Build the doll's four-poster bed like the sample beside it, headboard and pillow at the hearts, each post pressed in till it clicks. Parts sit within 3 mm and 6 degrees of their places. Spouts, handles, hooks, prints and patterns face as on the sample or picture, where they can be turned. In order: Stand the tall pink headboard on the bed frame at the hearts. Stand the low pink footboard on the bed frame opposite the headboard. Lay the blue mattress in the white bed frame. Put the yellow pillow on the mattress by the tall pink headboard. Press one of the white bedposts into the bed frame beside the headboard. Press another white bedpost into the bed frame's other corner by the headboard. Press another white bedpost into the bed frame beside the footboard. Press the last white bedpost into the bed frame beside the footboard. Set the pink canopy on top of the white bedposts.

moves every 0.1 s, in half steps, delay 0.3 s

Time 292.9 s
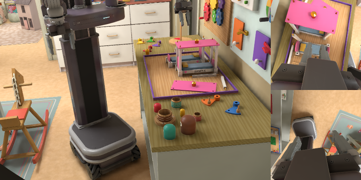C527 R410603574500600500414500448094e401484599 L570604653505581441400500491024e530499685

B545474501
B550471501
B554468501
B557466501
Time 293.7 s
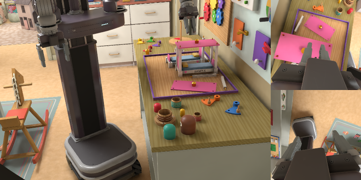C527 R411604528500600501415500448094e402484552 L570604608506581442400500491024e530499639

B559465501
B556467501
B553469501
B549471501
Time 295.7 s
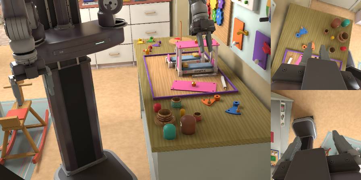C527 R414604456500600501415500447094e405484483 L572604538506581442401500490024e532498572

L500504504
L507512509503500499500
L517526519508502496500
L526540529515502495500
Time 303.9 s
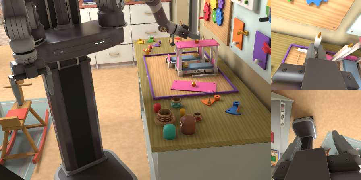C527 R414604457500600501415500447094e405484483 L593629668590542507509499400011e514551628

L499508497
L498508499
L498506499
L500506500
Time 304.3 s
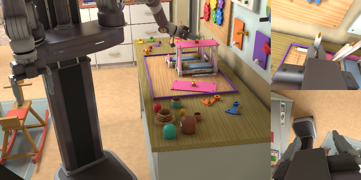C527 R414604457500600501415500447094e405484483 L593631667590542507508499400011e514553628

hold
L499500497
hold
hold
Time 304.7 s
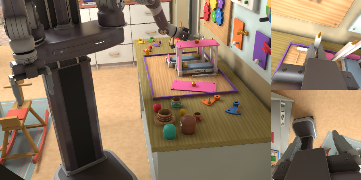C527 R414604457500600501415500447094e405484483 L593633667590542507508499400011e514555628

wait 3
L499500497
hold
hold
L501504498
L501506498
L499510497
L501512496
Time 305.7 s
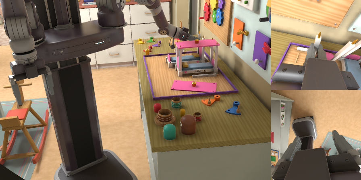C527 R414604457500600501415500447094e405484483 L593633667591542508509500400011e514555628

L501512496
hold
hold
L500504496
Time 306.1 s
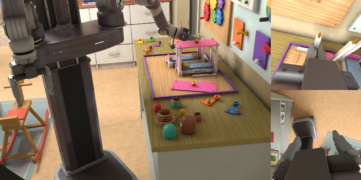C527 R414604456500600501415500447094e405484483 L593633667591541508508500400011e514556628

L499500497500500500513
L499498497
hold
hold
L497496497
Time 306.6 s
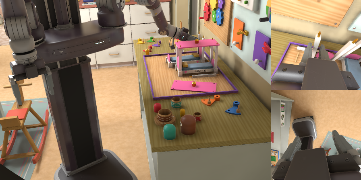C527 R414604457500600501415500447094e405484483 L593634667591542508509500400024e514556628

L491494497
L482490496
L468482495
L457472490497500501500
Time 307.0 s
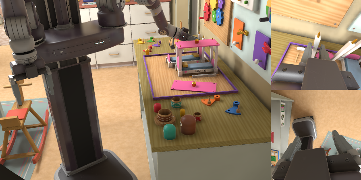C527 R414604457500600501415500447094e405484483 L592633667591542508509500400024e513555628

L452458480493500508500
L455442471489502513500
L462428458486502514500
L467420452485502518500
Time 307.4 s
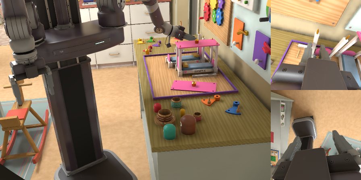C527 R414604457500600501415500447094e405484483 L585629665590543507509498400024e510550628

L473420452485502518500
L476424455486502516500
Re499500502 L482438463490500511500e490424475
L487456472493500506500
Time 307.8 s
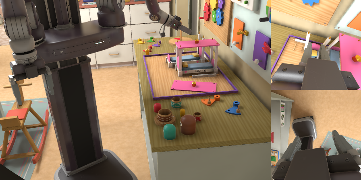C527 R414604457500600501415500447094e405484483 L577614657584553503509490401024e506529624

L492478482
L497494490
L499502497
L499500497500502500500
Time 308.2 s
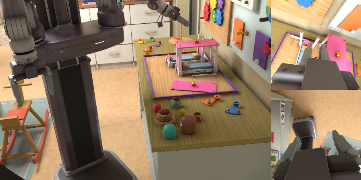C527 R414604457500600501415500447094e405484484 L573602651581559500511485402024e503512617

L498498499
hold
B499500500
B494504500
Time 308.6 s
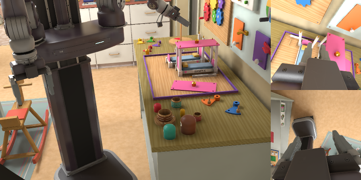C527 R414604457500600501415500447094e405484484 L573603650580559499510485402024e504512618

B484510500
B473517500
B462523500
B454528501
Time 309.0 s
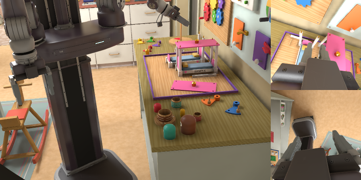C527 R414604459500600501415501447094e405484487 L573602652581559499510485402024e504512621

B449530501
L500500500 B446532500
B446532500
B449531501
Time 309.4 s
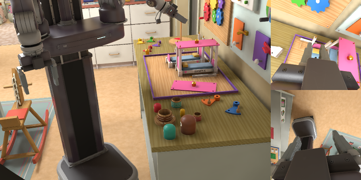C527 R414603482500600501415500447094e404484509 L572603676581559499510485402024e503512643

B454528501
B462523500
B472517500
B483511500
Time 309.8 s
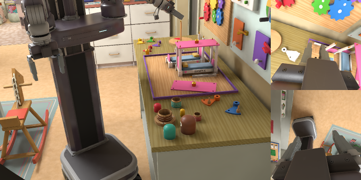C527 R413603505500600500415500447094e404484528 L572603699581559499510485402024e502512663

hold
hold
hold
hold
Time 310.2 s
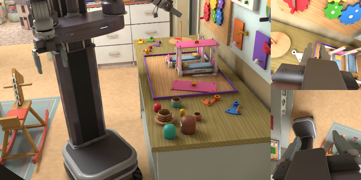C527 R413603517500600500415500447094e404484543 L572603712581559499510484402024e502512678

hold
hold
hold
hold
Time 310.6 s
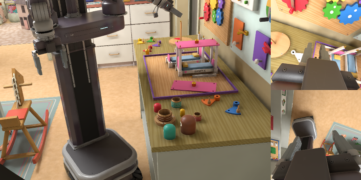C527 R413604516500600501415500447094e404484544 L572603710580559499510485402024e502512678

L505502491
L512510485502502501500
L520524480509510505500
L529536474516518508500
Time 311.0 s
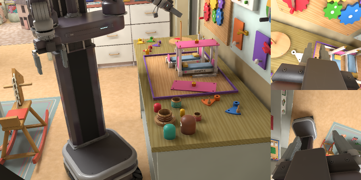C527 R413604517500600501415500447094e404484544 L572603710580559499510485402024e503512678

L533544469524528511500
L534546466529536515500
L533548463532542516500
L533550463535546515500
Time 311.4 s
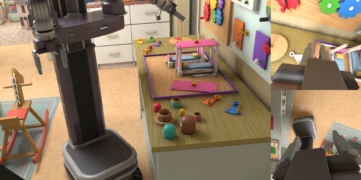C527 R413604517500600501415500447094e404484544 L577609706578563496501493400024e506515677

L533550463533550514500
L533550463529550513500
L533550461527550512500
L532550460528552510500
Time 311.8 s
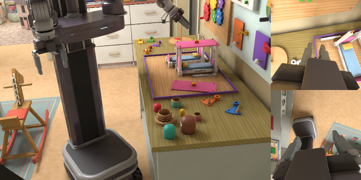C527 R413604517500600501415500447094e404484544 L585622697566574488464518408024e516524675

L531550462524554509500
L531550462523554508500
L531550462519554505500
L532550465518556504500
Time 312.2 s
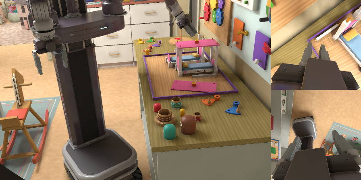C527 R413604517500600501415500447094e404484544 L592633689554582480430529435024e526533674

L531550467516556502500
L529550468515552501500
L522548474508540501500
L516544480504528500500
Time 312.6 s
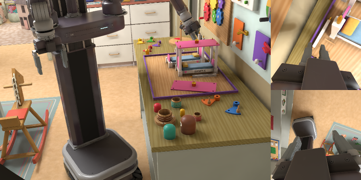C527 R413604516500600501415500447094e404484544 L599645681540587471410533473024e534546672

L508536490503514499500
L501524496503506499500
L498510499
L498502499
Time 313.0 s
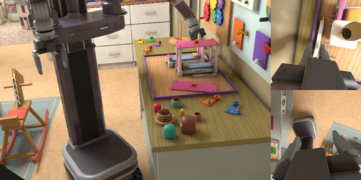C527 R413604516500600501415500447094e404484544 L603655677533589467406533496024e537560670

hold
hold
hold
hold
hold
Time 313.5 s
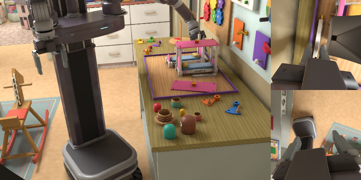C527 R413604516500600501415500447094e404484544 L603657677533589467406534497024e537562669

L497496501
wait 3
L498504499
L498512499
L498516499
L496514499500500500476
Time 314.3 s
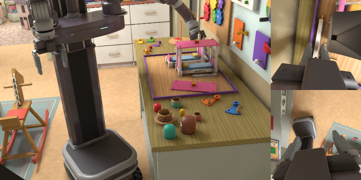C527 R413604516500600501415500447094e404484544 L603656677533589467406534497024e537562669

L496508499
hold
L500512496
hold
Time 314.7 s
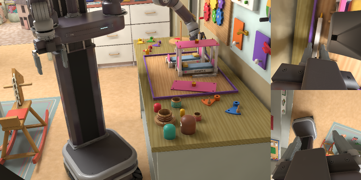C527 R413604516500600501415500447094e404484543 L603659677533588467406534497003e537564670

L501492498
L498478499
L499454502
L497432503500498500500
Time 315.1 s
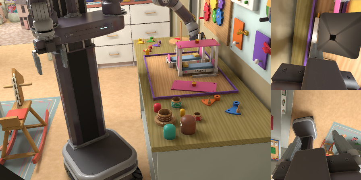C527 R413604516500600501415500447094e404484544 L603660677533589467406533497000e537565669

L492410504498490506500
L490396505497482514500
L490392505495472524500
L489392507495464532500
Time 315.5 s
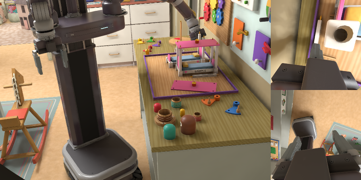C527 R413604516500600501415500447094e404484544 L603649677533589468406533495000e537551670

L483394505498458535500
L473398503499454538500
L457404495501450537500
L440410489504450536500
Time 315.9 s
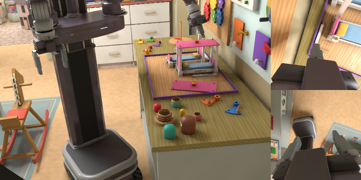C527 R413604516500600501415500447094e404484544 L601627679524593472405516473000e537531667

L422424480505448534500
L409438475507448532500
L398452469510448529500
Re499500502 L393464467514448526500e458422463
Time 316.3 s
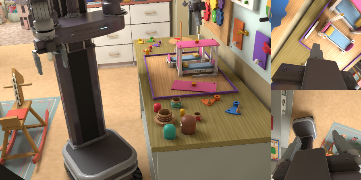C527 R413604516500600501415500447094e404484544 L592608678509598480420495441000e532513662

L391476466516448525500
L392484464520446522500
L390494462521446518500
L391502460523446513500
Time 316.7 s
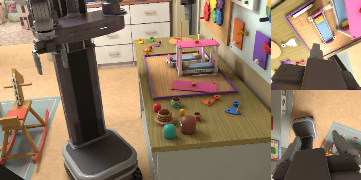C527 R413604516500600501415500447094e404484544 L571599672496599490450489414000e523497654

L394514457524448509500
L401528455526448505500
L412544455527446501500
L425558455528446500500
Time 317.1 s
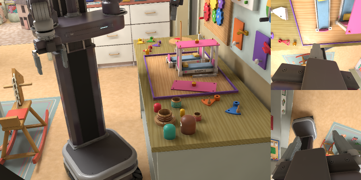C527 R413604516500600501415500447094e404484544 L548599664488599503487501401000e512488646

L442574455530448494500
L459584460529448490500
L475590463529448485500
L486590467530448483500
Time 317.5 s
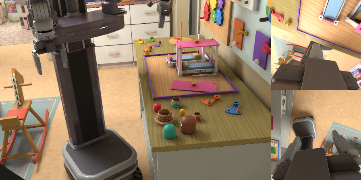C527 R413604516500600501415500447094e404484544 L531610655484597518525521406000e512492638

L490594469528450481500
L494596470527452478500
Re500502500 L496596471523460479500e521600450
Re501500498 L497594469518468481500e532596452
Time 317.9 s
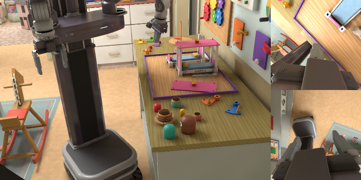C527 R413604516500600501415500447094e404484544 L526629647484593533560536428000e516512628

Re501500496 L499584474511480487500e525584460
L499570480505488491500
L500548489
L500530496499498497525
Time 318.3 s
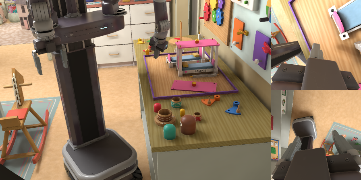C527 R413604516500600501415500447094e404484544 L524650641486588545581536453000e521533618

hold
hold
L499498502
L499500502498500499500
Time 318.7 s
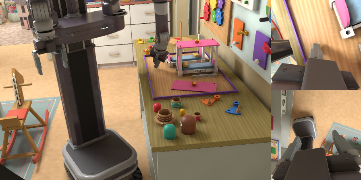C527 R413604516500600501415500447094e404484543 L524660639487588546583535457015e522540616

L500500504492500499500e505492515
Re501498496 L502500507482498498500e514482531
L503502510467496496500
L501504513458494497500
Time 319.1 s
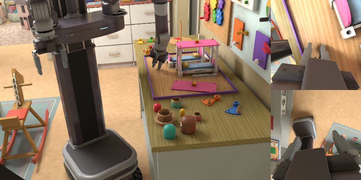C527 R413604516500600501415500447094e404484543 L524660639487589544583534456025e522540617

L503504516454492498500
L505504515452492497500
L505502515454492498500
L505500515456494499500
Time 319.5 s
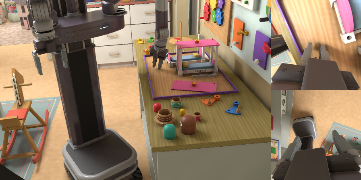C527 R413604516500600501415500447094e404484543 L525661641487597521585522452025e527535632

L504500512464496500500
L502500507473496499500
L501498503485496499500
hold
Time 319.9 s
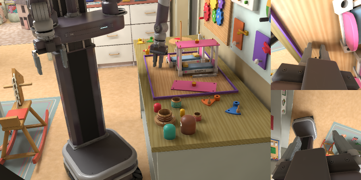C527 R413604516500600501415500447094e404483543 L526661644487599490587507452025e537535651

hold
L500498500500500500500
hold
hold
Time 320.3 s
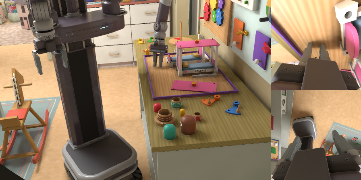C527 R413604517500600501415500447094e404483543 L527661644487597477589500454025e541536662

L498488499
L496478499
L492472499496494499500
L487472500492486499500
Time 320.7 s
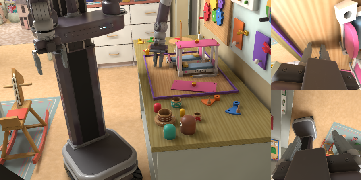C527 R413604516500600501415500447094e404483543 L527661645487596477589501454025e541536662

L474478501484474498500
L460482504477464500500
L449486505471456504500
L445490503468456507500
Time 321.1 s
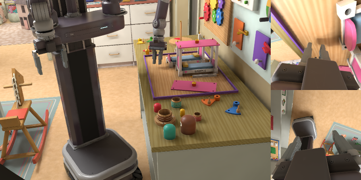C527 R413604516500600501415500447094e404483543 L525656644490596472592498460025e538532668

L452496504471462509500
L463500503476470508500
L478508501485482505500
L492514499493492502500
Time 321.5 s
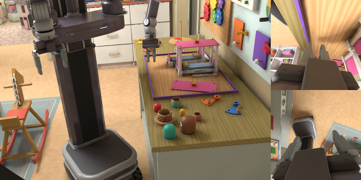C527 R413604517500600501415500447094e404483543 L515653646499587451600496491025e525536688

L497510497
hold
L500500500502500501500
hold
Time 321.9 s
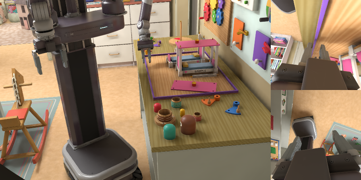C527 R413604517500600501415500447094e404483543 L511655646502582442600500503025e520541694

hold
hold
hold
hold
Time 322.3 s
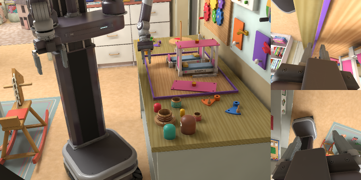C527 R413604517500600501415500447094e404483543 L511656646502582443600500503025e520541694

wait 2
L503496492500500500513
L506490483
L514482467502496501500
L522474451506490502500
L532468437511480506500
Re499500502 L540466427514470507500e563462391
L546472421519458507500
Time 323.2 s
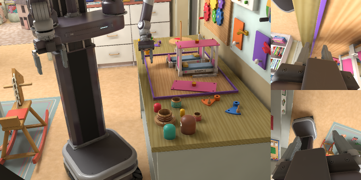C527 R413604517500600501415500447094e404483543 L513653641503583444600501505038e526538687

L549478420521450506500
L548482422521446501500
L551486421520446499500
L555490420516444497500
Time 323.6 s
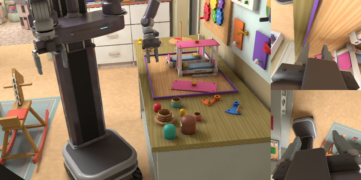C527 R413604516500600501415500447094e404484543 L522647625510589456595504530038e540530658

L555492420515444495500
L557492421512444490500
L557494421512444485500
L564494424509444482500
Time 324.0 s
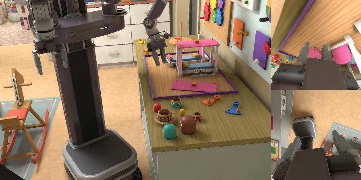C527 R413604516500600501415500447094e404484543 L532645611522594474579498561038e544526625

L569494429505446481500
L576494438504448478500
L584496452503448475500
L589496473500450472500
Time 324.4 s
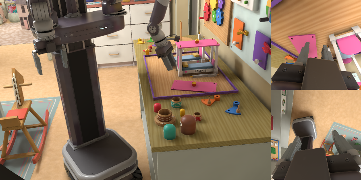C527 R413604516500600501415500447094e404484543 L546644592539592497543485589038e530522587

L592496498498452470500
L595498526497454467500
L592498551496456464500
L587498564495458462500
